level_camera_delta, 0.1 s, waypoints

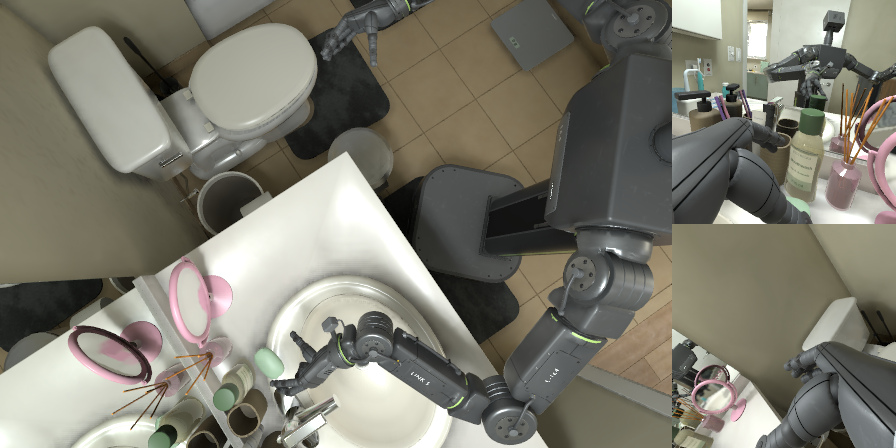R 30 733 396, -28 18 -94, -92 24 32, 81, tips 13 -10 103, 18 89 104, 3 90 105, -11 90 102, -24 88 86. L -96 831 -189, -75 64 14, 32 17 93, 81, tips 13 11 103, 20 -89 104, 5 -89 105, -9 -33 56, -18 -33 50. Camera 1847, 1 99 10, 100 -1 0

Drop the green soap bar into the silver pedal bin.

R500501501500500500500 L517562479496491489500t500500500m500500500r500500500l500501500
